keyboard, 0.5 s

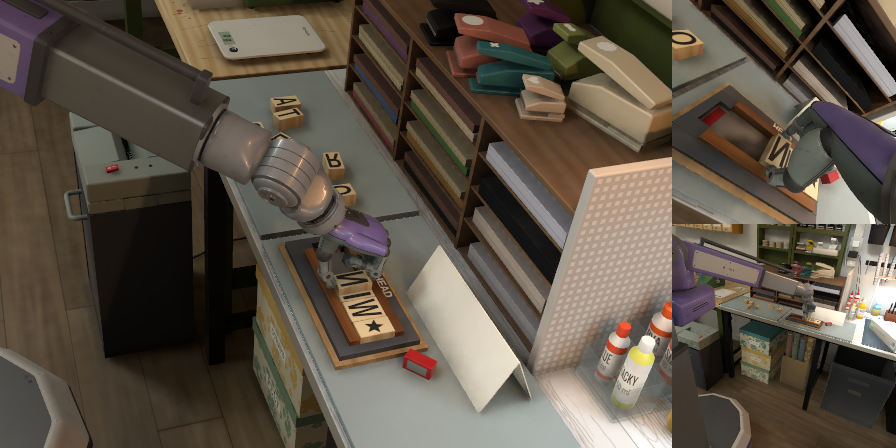R 93 808 920, 2 100 -3, 94 -1 35, 24, tips 16 15 122, 15 76 123, 7 33 75, -8 29 69, -17 31 61. Base. Camera 1613, 5 61 79, 100 -8 0

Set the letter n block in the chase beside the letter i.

> d1 f3 s1 i1 x15 thumb 1 -6 1 index -1 6 1 ring 0 0 2
